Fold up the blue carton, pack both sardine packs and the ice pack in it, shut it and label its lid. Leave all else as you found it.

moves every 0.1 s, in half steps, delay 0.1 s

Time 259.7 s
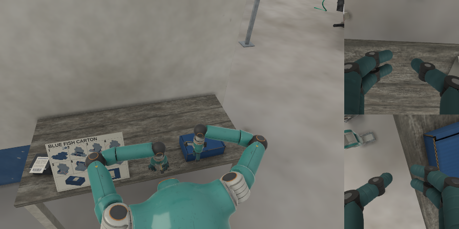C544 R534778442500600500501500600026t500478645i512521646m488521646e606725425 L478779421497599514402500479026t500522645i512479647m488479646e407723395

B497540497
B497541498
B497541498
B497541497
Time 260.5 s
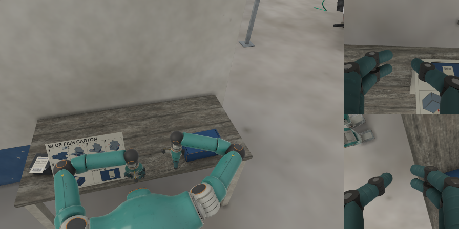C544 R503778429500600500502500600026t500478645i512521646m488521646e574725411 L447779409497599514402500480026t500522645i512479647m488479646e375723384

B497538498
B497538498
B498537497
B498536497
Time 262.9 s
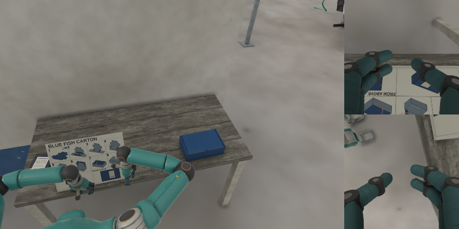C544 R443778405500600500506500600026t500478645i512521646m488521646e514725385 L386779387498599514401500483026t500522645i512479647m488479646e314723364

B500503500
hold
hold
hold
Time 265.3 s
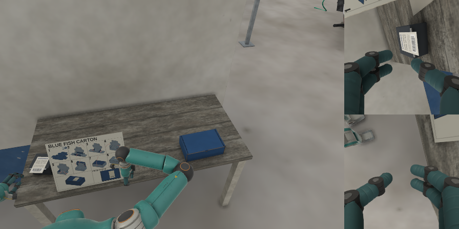C544 R442778405500600500506500600026t500478645i512521646m488521646e513725385 L302771399506546589486588455026t500522645i512479647m488479646e267715286

L484576548516474478500
L493542525509486489500
L499510506
hold
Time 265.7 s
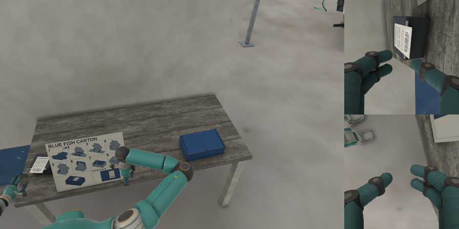C544 R442778405500600500506500600026t500478645i512521646m488521646e513725385 L300782406500539592500592461026t500522645i512479647m488479646e269735288

hold
L502520516508500499500
L504540532518500500500
L504550536520500500500
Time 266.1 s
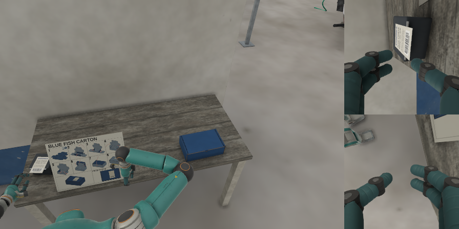C544 R442778405500600500506500600026t500478645i512521646m488521646e513725384 L300787410500531595500595469026t500522645i512479647m488479646e272745288

L504546538520500500500
L505540542516500500500
L503532544510500501500
L500514538506500501500
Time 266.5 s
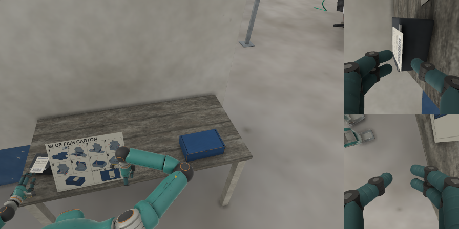C544 R442778405500600500506500600026t500478645i512521646m488521646e513725385 L301794418500522598500598478026t500522645i512479647m488479646e283764291

L499506528
L499500522
L500500520
L501502512
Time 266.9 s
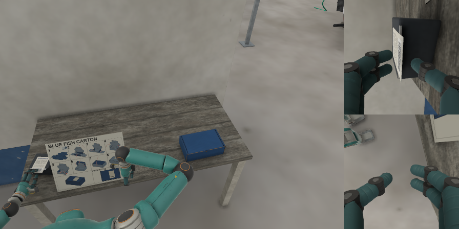C544 R442778405500600500506500600026t500478645i512521646m488521646e513725385 L301795424500521598500598479026t500522645i512479647m488479646e285766296

hold
L500500500
hold
Lt500496500i500504500m500504500
Li500505500m500505500
Lt500495500i500505500
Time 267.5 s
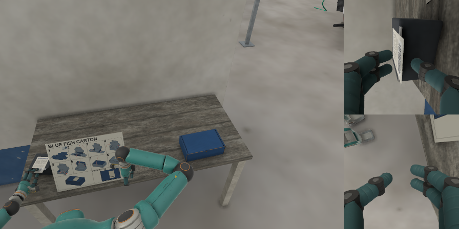C544 R442778405500600500506500600026t500478645i512521646m488521646e513725385 L301795425500521598500598479023t500521645i512480647m488480647e285766296

Lt500495500i500505500m500505500
Lt500495500i500505500m500505500
Lt500495500i500505500m500505500
Lt500495500i500505500m500505500
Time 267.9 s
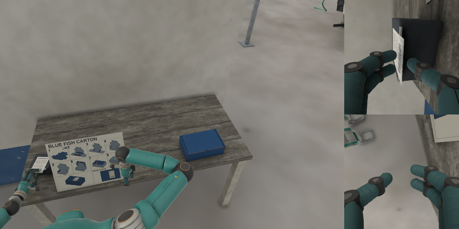C544 R442778405500600500506500600026t500478645i512521646m488521646e513725385 L301795425500521598500598479012t500515645i512486647m488486647e285766296

Lt500495500i500505500m500505500
Lt500495500i500506500m500505500
Lt500495500i500506500m500505500
L500500496t500495500m500505500
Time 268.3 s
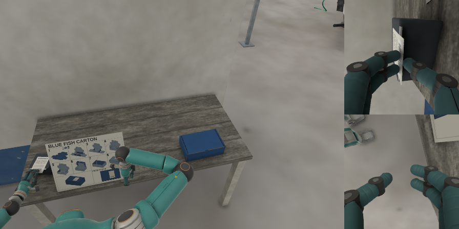C544 R442778405500600500506500600026t500478645i512521646m488521646e513725385 L301795425500521598500598479001t500509645i512492647m488491647e285766296

L499496478t500498499i500503498m500502499
L499492460t500493496i500506496m500505497
L501494441t500488493i500509495m500507496e486486449
L501484441t500488494m500509496
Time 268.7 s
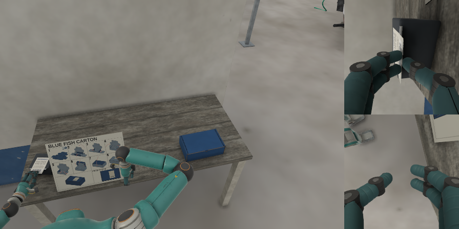C544 R442778405500600500506500600026t500478645i512521646m488521646e513725385 L301794419500521598500598479000t500508645i512493646m488493646e283764289

L501468443i500510496
L501454437m500509496
L500454428
L501466419
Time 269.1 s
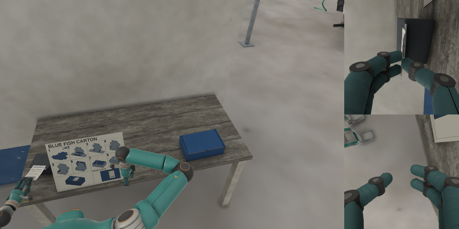C544 R442778405500600500506500600026t500478645i512521646m488521646e513725385 L301786405500521598500598479000t500507645i512494646m488494646e278756276

L502482415e504474417
L502494413e516482412
L500500413e527490406
L500502411e539494403
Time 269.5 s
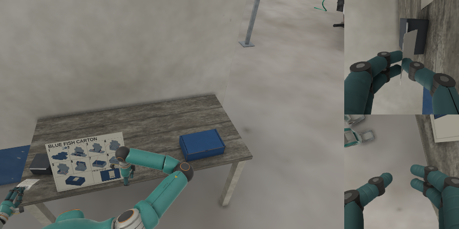C544 R442778405500600500506500600026t500478645i512521646m488521646e513725384 L301782386500521598500598479000t500507645i512495646m488494646e281751257

L502502411
L500502417500502500500
L498504448
hold
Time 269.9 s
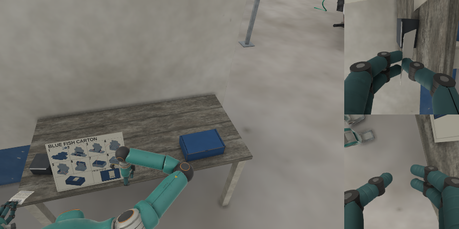C544 R442778405500600500506500600026t500478645i512521646m488521646e513725384 L301783367500521598500598479000t500507645i512495646m488494646e291749239

L500500502
L500500502
hold
B500499500
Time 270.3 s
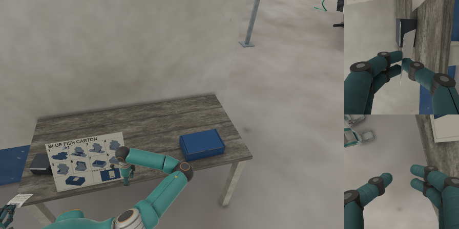C544 R442778405500600500506500600026t500478645i512521646m488521646e513725385 L301783367500521598500598479000t500507645i512495646m488494646e291750239

B500498500
B499496501
B499493502
B499491502
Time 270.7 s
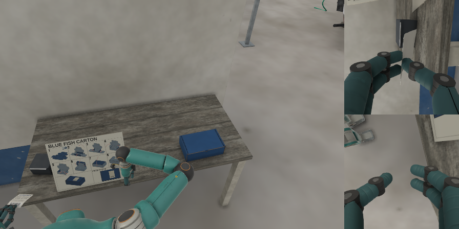C544 R443778405500600500505500600026t500478645i512521646m488521646e515725385 L302783367500521598500598479000t500507645i512495646m488494646e293750239

B499490502
B498488502
B498486502
B498484503
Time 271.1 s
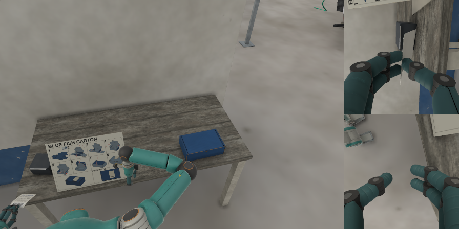C544 R447778406500600500505500600026t500478645i512521646m488521646e519725386 L306783367500521598500598479000t500507645i512495646m488494646e299750239

B498483503
B497481503
B497479504
B497477505
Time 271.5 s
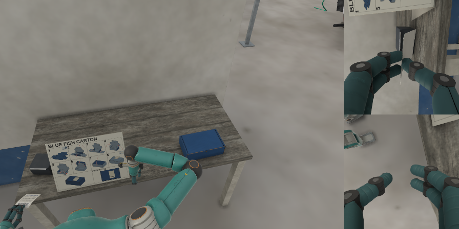C544 R455778408500600500504500600026t500478645i512521646m488521646e527725389 L315783367499521598500598479000t500507645i512495646m488494646e308750239

B497476505
B496474504
B496473505
B496472505
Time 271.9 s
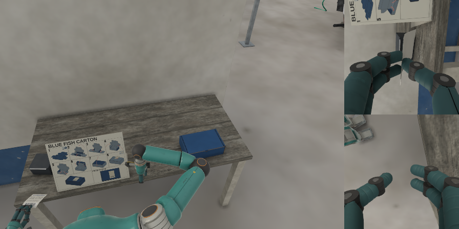C544 R465778410500600500502500600026t500478645i512521646m488521646e537725392 L325783367497521598501598479000t500507645i512495646m488494646e320750238

B496470505
B496469506
B496468506
B496467506
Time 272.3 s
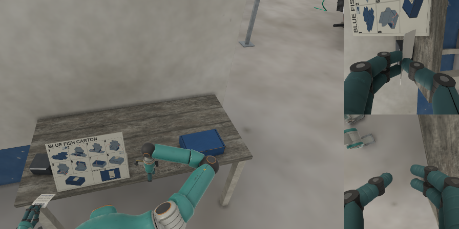C544 R475778412500600500501500600026t500478645i512521646m488521646e548725396 L336783367496521598501598479000t500507645i512495646m488494646e334750239

B495465506
B495464507
B495463507
B495463507
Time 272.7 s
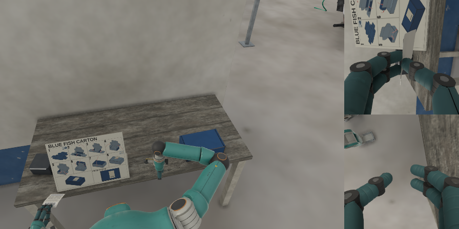C544 R488778415500600500499500600026t500478645i512521646m488521646e562725400 L350783368494521598501598479000t500507645i512495646m488494646e351750239

B495462507
B495462507
B495461507
B495461507
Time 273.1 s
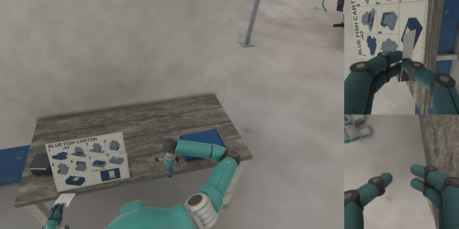C544 R504778420500600500496500600026t500478645i512521646m488521646e576725406 L367783369491521597502598479000t500507645i512495646m488494646e369750240

B495460507
B495460507
B495459508
B494459508
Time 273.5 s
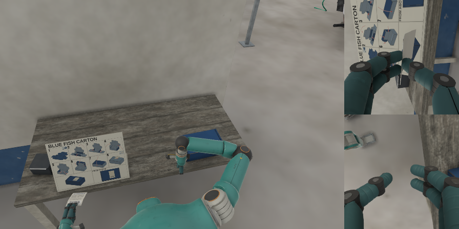C544 R517778424500600500494500600026t500478645i512521646m488521646e592725412 L381783370489521597502598479000t500507645i512495646m488494646e388750242

B494459507
Lt500491496i500510496m500509496 B495459507
B495460508
B495461508
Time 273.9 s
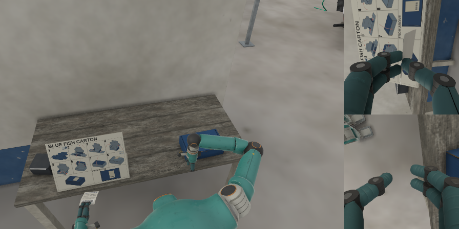C544 R532778428500600500492500600026t500478645i512521646m488521646e607725419 L397783372487521597503598479000t500507645i512495646m488494646e407750244

B495460507
B495460507
B495461507
B495462507
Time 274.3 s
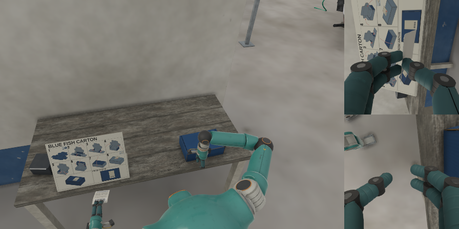C544 R548778434500600500490500599026t500478645i512521646m488521646e621725425 L415783374485521597503598479000t500507645i512495646m488494646e426750246

B495462507
B495463507
B495464507
B495465506
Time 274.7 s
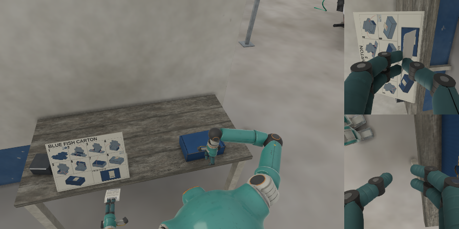C544 R560778439500600500488500599026t500478645i512521646m488521646e635725432 L428783376483521596504598479000t500507645i512495646m488494646e443750248

B495466506
B496467506
B496468506
B496469506
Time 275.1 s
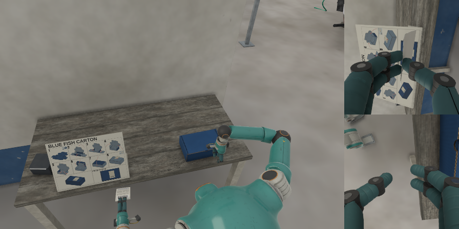C544 R572778443500600500486500599026t500478645i512521646m488521646e647725438 L441783378481521596504598479000t500507645i512495646m488494646e459750251

B496471506
B496472505
B496473504
B497475504
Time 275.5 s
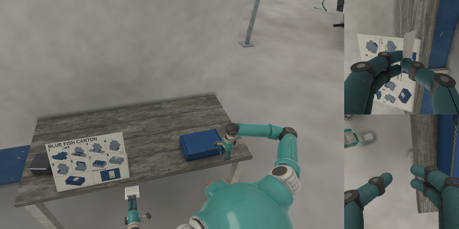C544 R584778448500600500484500599026t500478645i512521646m488521646e657725443 L454783381479521596504598480000t500507645i512495646m488494646e472750254

B497477505
B497478505
B497479504
B497481503
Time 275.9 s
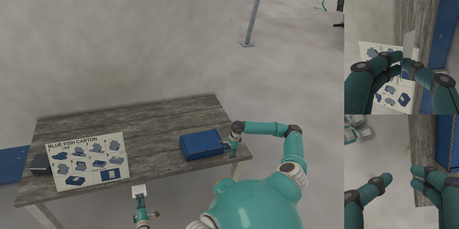C544 R592778452500600500483500599026t500478645i512521646m488521646e665725448 L462783383478521595505598480000t500507645i512495646m488494646e482750255

B498483503
B498485503
B498487502
B498488502
